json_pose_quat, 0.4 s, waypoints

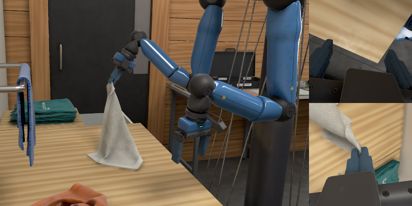R 459 -379 1108, 52 -2 -86, 86 -1 52, 5. L 342 209 981, 4 -15 -99, -96 -28 0, 94. Base. Camera 788 1136 1384, -32 -92 -23, -95 32 4
{"right": {"position": [0.459, -0.379, 1.108], "rotation": [0.196, 0.686, 0.677, 0.183], "gripper": 0.005}, "left": {"position": [0.342, 0.209, 0.981], "rotation": [0.046, 0.798, -0.598, 0.061], "gripper": 0.094}, "base": [0.000, 0.000, 0.000]}

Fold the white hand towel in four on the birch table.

{"right": {"position": [0.464, -0.425, 1.129], "rotation": [0.216, 0.679, 0.672, 0.201], "gripper": 0.000}, "left": {"gripper": 0.093}}
